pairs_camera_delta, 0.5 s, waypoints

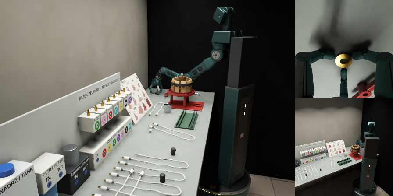R 91 -39 2347, 1 96 29, 96 7 -28, 48, tips 0 -33 136, 28 16 136, -28 16 136. Base. Camera 637, -1 -96 -29

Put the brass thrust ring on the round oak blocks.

position x=-1 y=+2 z=+1 rotation rx=+0.0 ry=+0.0 rz=+0.1 grip=-10 thumb thumb_x=+0 thumb_y=+5 thumb_z=+0 index index_x=-4 index_y=-2 index_z=+0 middle middle_x=+4 middle_y=-3 middle_z=+0 | base forward=+0 left=+0 turn_left=+0.0
